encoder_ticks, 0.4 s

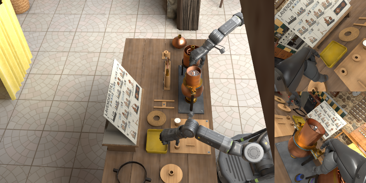R joints 49 87 -48 127 67 -46 28, 430 -311 204, 17 6 -98, 92 34 18, 49, tips 15 3 124, 15 90 125, 6 43 74, -10 40 66, -21 39 59. L joints 67 26 -55 67 55 -63 7, 660 151 125, 1 -1 -100, -91 42 -2, 49, tips 15 -3 125, 15 -90 125, 6 -44 74, -10 -41 66, -22 -39 59. Torso joints 276. Base. Camera 830 1100 1636, -1 -66 -75, -99 8 -5
2607,3033,1499,3495,2807,1524,2364,49,15,3,124,15,90,125,6,43,74,-10,40,66,-21,39,59,2814,2341,1423,2809,2677,1337,2126,49,15,-3,125,15,-90,125,6,-44,74,-10,-41,66,-22,-39,59,276,0,0,2048

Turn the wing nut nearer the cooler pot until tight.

2602,3062,1497,3486,2840,1552,2333,49,15,3,124,15,90,125,6,44,75,-10,39,66,-21,39,59,2814,2342,1423,2809,2677,1337,2126,49,15,-3,125,14,-90,125,6,-44,73,-10,-41,66,-22,-39,59,276,0,0,2048
